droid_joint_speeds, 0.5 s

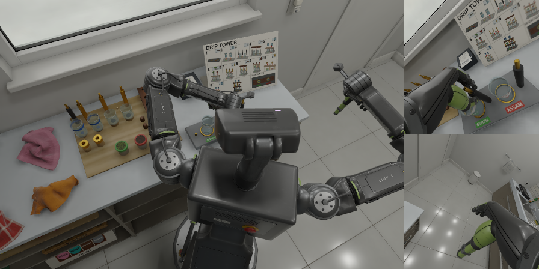R joints 113 61 -98 106 -113 103 -88, 489 -373 1134, -1 1 -100, 58 -82 -1, 96, tips 15 -12 123, 21 106 124, 4 106 125, -13 107 122, -28 104 102. L joints 98 29 -110 114 57 -94 128, 476 133 963, 4 -1 -100, -77 -64 -3, 14, tips 14 -30 124, 24 -60 126, 6 -59 125, -10 -43 56, -22 -42 51. Torso joints 456. Base. Camera -262 68 1941, 51 10 -85, 23 -97 3

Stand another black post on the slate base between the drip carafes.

[0.00, 0.00, 0.00, 0.00, 0.00, 0.00, 0.00, 0.00, 0.000, 0.000, 0.000, 0.000, 0.000, 0.000, 0.000, 0.000, 0.000, 0.000, 0.000, 0.000, 0.000, 0.000, 0.000, -0.04, -0.01, -0.02, -0.01, -0.05, 0.01, 0.02, 1.00, 0.000, 0.000, 0.000, 0.000, 0.000, 0.000, 0.000, 0.000, 0.000, 0.000, 0.000, 0.000, 0.000, 0.000, 0.000, 0.000, 0.000, 0.000, 0.000]
